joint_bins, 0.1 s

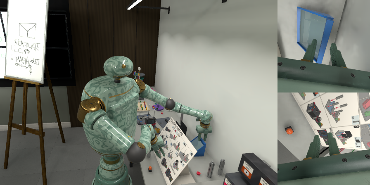R joints 73 6 -108 112 60 -94 -154, 349 79 148, 44 25 -87, 75 43 50, 20. L joints 52 40 -35 51 83 -104 -25, 536 468 113, 0 0 -100, 82 57 0, 34. Torso joints 382. Base. Camera 656 -814 919, -46 82 -35, 87 50 4

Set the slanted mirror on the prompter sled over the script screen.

128 128 128 128 128 128 128 47 128 128 128 128 128 128 128 79 128 128 128 128
